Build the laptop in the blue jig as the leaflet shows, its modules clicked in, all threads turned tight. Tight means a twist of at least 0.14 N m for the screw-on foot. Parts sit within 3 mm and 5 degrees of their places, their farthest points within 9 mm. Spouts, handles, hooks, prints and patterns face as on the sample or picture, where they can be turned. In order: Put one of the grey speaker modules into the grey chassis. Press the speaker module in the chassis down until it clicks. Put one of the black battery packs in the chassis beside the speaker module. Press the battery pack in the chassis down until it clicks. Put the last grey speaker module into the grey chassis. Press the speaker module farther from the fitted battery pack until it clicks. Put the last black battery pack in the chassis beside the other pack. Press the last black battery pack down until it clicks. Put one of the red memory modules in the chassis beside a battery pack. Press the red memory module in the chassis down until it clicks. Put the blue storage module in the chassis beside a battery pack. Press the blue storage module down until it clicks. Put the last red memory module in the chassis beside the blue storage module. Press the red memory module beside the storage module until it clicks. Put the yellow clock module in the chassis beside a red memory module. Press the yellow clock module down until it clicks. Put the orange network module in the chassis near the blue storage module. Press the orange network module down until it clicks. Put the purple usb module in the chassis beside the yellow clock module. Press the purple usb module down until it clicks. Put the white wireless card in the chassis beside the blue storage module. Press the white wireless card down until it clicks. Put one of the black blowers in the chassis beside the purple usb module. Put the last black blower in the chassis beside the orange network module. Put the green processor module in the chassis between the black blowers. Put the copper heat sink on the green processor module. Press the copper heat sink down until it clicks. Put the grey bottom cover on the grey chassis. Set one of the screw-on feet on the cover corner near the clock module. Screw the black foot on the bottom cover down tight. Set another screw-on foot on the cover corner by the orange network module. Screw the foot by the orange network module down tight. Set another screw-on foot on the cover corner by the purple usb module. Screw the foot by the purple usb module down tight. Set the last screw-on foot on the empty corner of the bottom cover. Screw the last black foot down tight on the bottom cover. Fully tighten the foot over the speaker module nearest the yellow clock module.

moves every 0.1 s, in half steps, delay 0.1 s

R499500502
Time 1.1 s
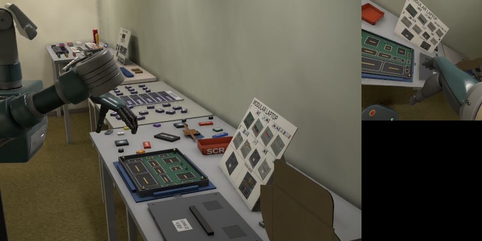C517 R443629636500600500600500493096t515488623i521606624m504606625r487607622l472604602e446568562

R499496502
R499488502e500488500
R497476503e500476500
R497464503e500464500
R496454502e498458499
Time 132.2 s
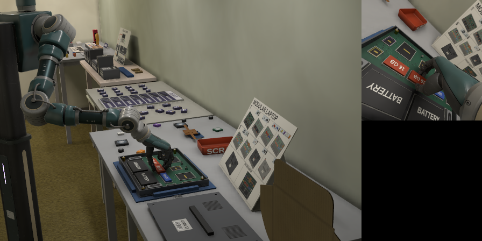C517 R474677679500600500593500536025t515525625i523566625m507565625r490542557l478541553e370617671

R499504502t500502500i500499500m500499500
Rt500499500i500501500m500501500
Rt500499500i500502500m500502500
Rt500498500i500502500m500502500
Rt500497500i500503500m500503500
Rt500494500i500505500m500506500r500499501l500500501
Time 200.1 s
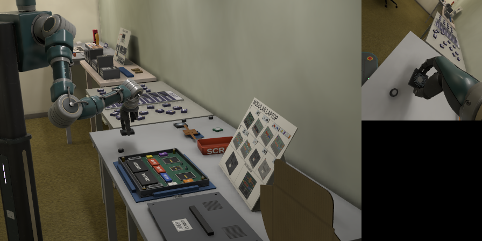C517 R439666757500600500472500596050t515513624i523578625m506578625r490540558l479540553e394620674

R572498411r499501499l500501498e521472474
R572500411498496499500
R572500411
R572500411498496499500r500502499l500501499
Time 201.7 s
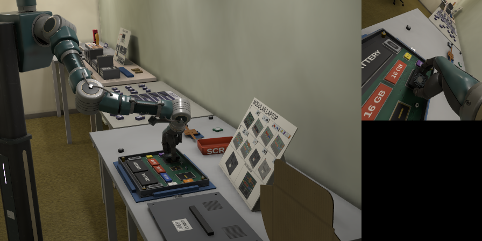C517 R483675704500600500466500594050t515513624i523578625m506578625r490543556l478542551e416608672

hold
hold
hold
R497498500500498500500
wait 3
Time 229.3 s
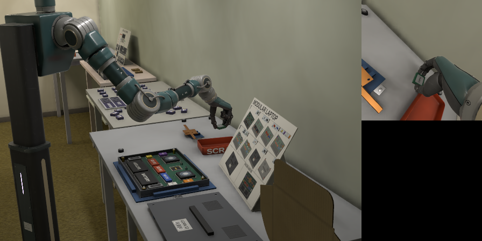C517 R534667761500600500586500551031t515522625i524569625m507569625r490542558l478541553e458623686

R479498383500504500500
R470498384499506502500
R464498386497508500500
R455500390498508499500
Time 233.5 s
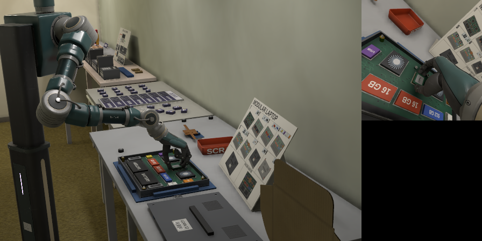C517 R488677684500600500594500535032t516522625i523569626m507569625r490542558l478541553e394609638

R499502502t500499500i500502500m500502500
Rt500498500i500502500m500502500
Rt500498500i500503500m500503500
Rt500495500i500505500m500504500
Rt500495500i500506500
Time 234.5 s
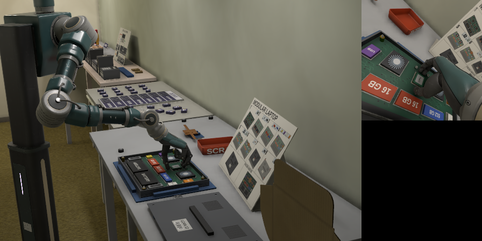C517 R488678684500600500594500535046t515515625i523576625m507575625r490542558l478541553e394609638

R500490503t500503500i501500500r500499508l500498507
R500482503t500508499i500497499m500498499r500499506l501498505
R499476504t500508499r500500502l501499502
R499474504t499501500i500499500m500501500r500500502l500500502
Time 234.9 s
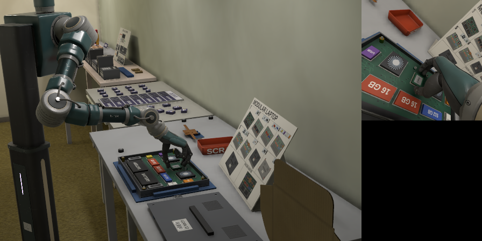C517 R488675684500600500594500535038t516521624i524574625m507573624r490541564l479539558e394608637

R499482502l500500502
Rl500500502
Rt500499500
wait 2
R502490507t500494500i500506500m500506500e503504503
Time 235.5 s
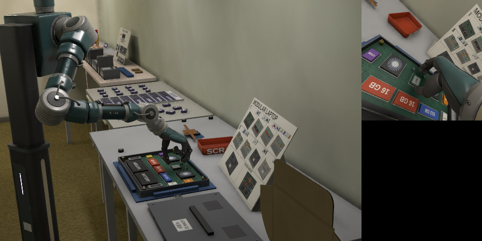C517 R488673684500600500594500535041t515519624i524575625m507575625r490540566l479539559e394607636

R506480515t500488500i500511500m500511500e504514511
R520472539t500487500i500513500m500513500e516536525
R532472562502502501500e538550536
R546480586e561558542
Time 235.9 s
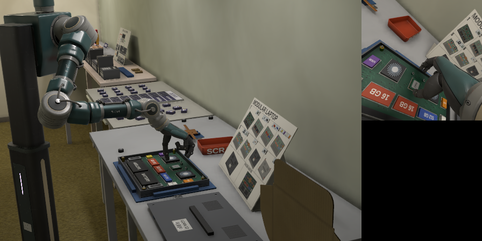C517 R491668690500600500594500534066t515506624i524588625m507588625r490540566l479539559e397613641

R551490595500504500500e576558549
R554496602
R551498603500504500500
R547498605
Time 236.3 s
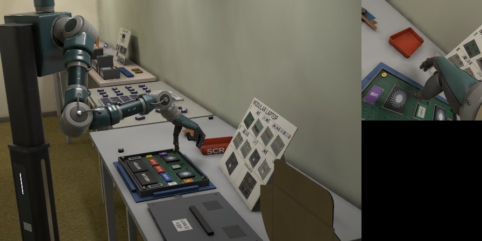C517 R502666709500600500595500532069t515505624i524589625m507589625r490540566l479539559e412624652

R540498607500504500500
R532498610
R522500613500504500500
R512500612
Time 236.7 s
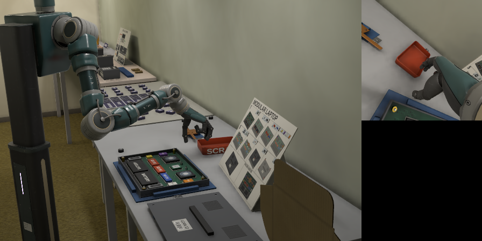C517 R509666731500600500596500530069t515505624i524589625m507589625r490540566l479539559e425632668

R504500613500502500500
R492498615500502500500
R484498613500504500500
R476498612
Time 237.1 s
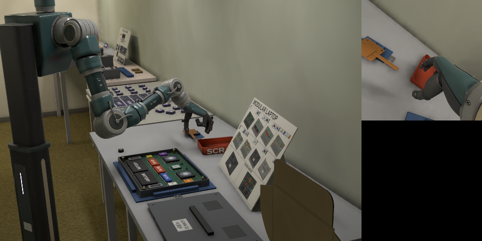C517 R508666754500600500596500527069t515505624i524589625m507589625r490540566l479539559e431637686

R472498608501504498500
R470500607
R468502603500502500500e506502579
R473506591500502500500e514496563
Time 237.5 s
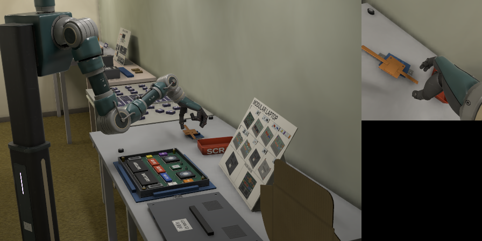C517 R503667775500600500597500525069t515505624i524589625m507589625r490540566l479539559e431639703

R478512572e511496547
R486516543
R490516522
R495510506
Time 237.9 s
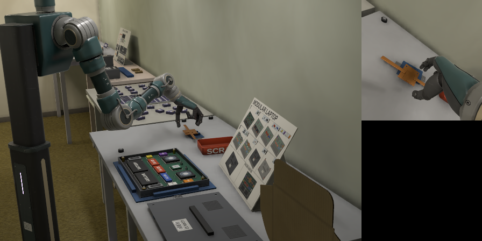C517 R500670786500600500597500524069t515505624i524589625m507589625r490540566l479539559e432639710

hold
R498500499
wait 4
R495498496
hold
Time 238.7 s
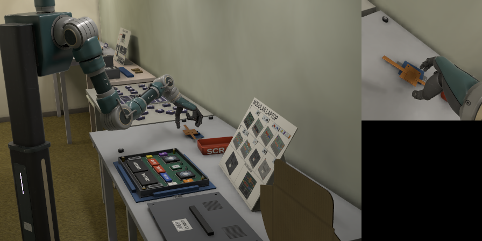C517 R500671786500600500597500524069t515505624i524589625m507589625r490540566l479539559e432639710

hold
R497498500
hold
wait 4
R504496508500502500500t500495500i500505500m500505500e513494506
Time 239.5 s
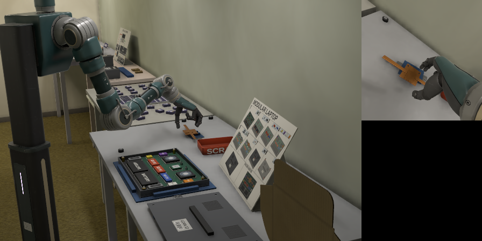C517 R500670786500600500597500524069t515505624i524589625m507589625r490540566l479539559e432639710

R510498516e522492510
R514506521500502500500e523490516
R512518520500502500500t500498500e523492513
R512526520500504500500e519492515
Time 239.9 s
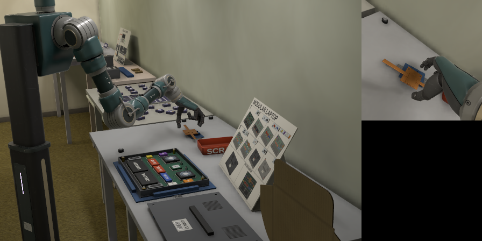C517 R502672789500600500597500523078t515500624i524594625m507594625r490540566l479539559e436637713

R511534519
R506532512
R501526506
R504516501
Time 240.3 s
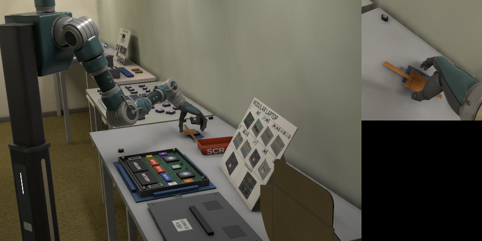C517 R505678792500600500598500521079t515500624i524594625m507594625r490540566l479539559e437637715

R510508503
R522500505
R525498507
R520498504
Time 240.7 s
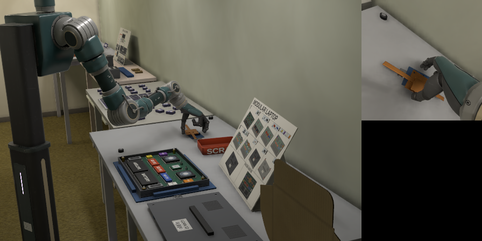C517 R508680793500600500598500521080t515499624i524594625m507594625r490540566l479539559e439635717

Ri500497500m499497500
R494498498i500494500m499495500
R485496496m500495500
R480498496i500494500m500495500
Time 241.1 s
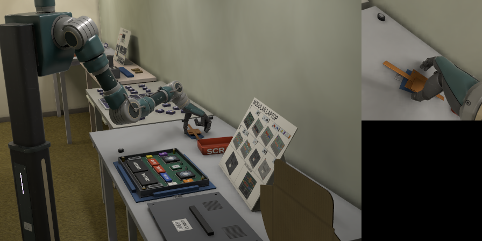C517 R509680793500600500598500521075t515499624i524589625m506590625r490540566l479539559e439635717

R483498496i500494500m500495500
R487500497i500494500m500495500
Ri500494500m500495500
Ri500495500m500495500
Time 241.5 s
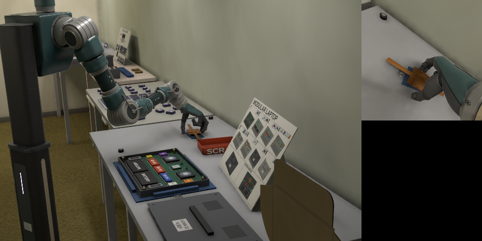C517 R506680792500600500598500521069t515499624i524582625m506584625r490540566l479539559e438636716

Ri499500500m500495500
Ri500501500m500495500
Ri500502500m500495500
Rt500503500i500498500m500499500
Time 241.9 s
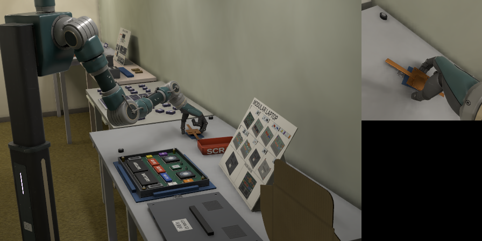C517 R506680792500600500598500521065t515500624i524582625m506578625r490540566l479539559e438636716

Rt500511501i500494500m500498500r500500499l500500499
Rt501519500i499490499m500494498r500500497l500500497
Rt501525498i499487498m500489497l501500497
Rt501520498r500500497
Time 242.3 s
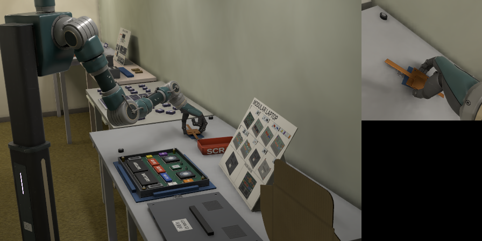C517 R507680792500600500598500521052t515510625i523577625m506576624r490540563l479539557e438636716

R497494500t501521497i499486498m500487497r500500497l501501498
R497486500t501521497l500500498
R497470500r500500497l500500498
R498450499t501523497i499488498r500500497l500500498
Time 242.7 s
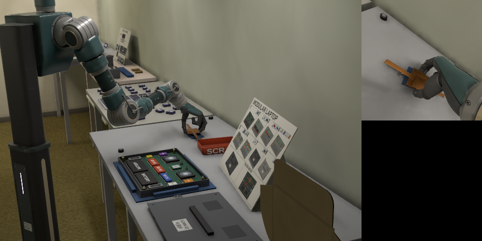C517 R506677792500600500598500521051t515508624i524574625m507574624r491540560l479539555e438636716

R498440499
R500440500m499489498r499501498l500501498
R498452499
R498466499
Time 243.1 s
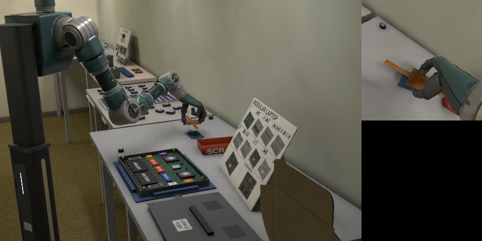C517 R507666792500600500598500521051t515508624i524575625m506575625r490541558l479540552e440635717

R497482500r500501498l500501499
hold
R497496500
hold
